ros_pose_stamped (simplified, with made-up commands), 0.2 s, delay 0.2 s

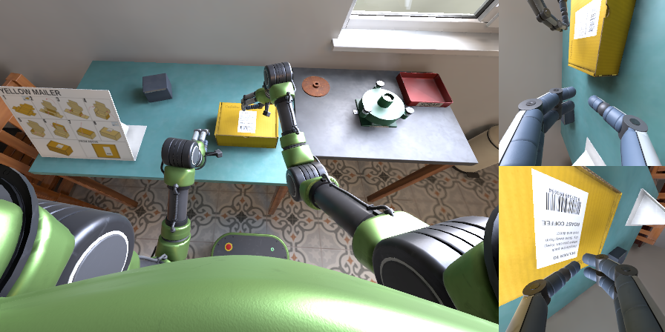R 675 47 917, 15 69 -71, -29 71 64, 3, tips 0 -11 146, 12 9 146, -12 9 147. L 487 191 947, 86 0 -50, -50 0 -86, 18, tips 0 18 145, 12 -17 147, -12 -18 147. Base. Camera 94 4 1560, 43 2 -90, 5 -100 0
right_pose: {position: {x: 0.6750, y: 0.0466, z: 0.9167}, orientation: {x: -0.109, y: 0.918, z: 0.362, w: 0.122}}
right_gripper: {position: 0.0034}
right_thumb: {thumb_x: 0.0000, thumb_y: -0.0110, thumb_z: 0.1456}
right_index: {index_x: 0.0115, index_y: 0.0094, index_z: 0.1465}
right_middle: {middle_x: -0.0115, middle_y: 0.0094, middle_z: 0.1466}
left_pose: {position: {x: 0.4865, y: 0.1905, z: 0.9466}, orientation: {x: -0.614, y: 0.612, z: -0.354, w: 0.352}}
left_gripper: {position: 0.0183}
left_thumb: {thumb_x: 0.0000, thumb_y: 0.0181, thumb_z: 0.1455}
left_index: {index_x: 0.0115, index_y: -0.0171, index_z: 0.1467}
left_middle: {middle_x: -0.0115, middle_y: -0.0175, middle_z: 0.1468}
base: {forward: 0.0000, left: 0.0000, turn_left: 0.000}

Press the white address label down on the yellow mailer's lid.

right_pose: {position: {x: 0.6419, y: 0.0474, z: 0.8991}, orientation: {x: -0.105, y: 0.918, z: 0.361, w: 0.123}}
right_gripper: {position: 0.0040}
right_index: {index_x: 0.0115, index_y: 0.0101, index_z: 0.1470}
right_middle: {middle_x: -0.0115, middle_y: 0.0098, middle_z: 0.1468}
left_pose: {position: {x: 0.4866, y: 0.1905, z: 0.9464}, orientation: {x: -0.614, y: 0.612, z: -0.354, w: 0.352}}
left_thumb: {thumb_x: 0.0000, thumb_y: 0.0178, thumb_z: 0.1454}
left_index: {index_x: 0.0115, index_y: -0.0166, index_z: 0.1467}
left_middle: {middle_x: -0.0115, middle_y: -0.0174, middle_z: 0.1469}
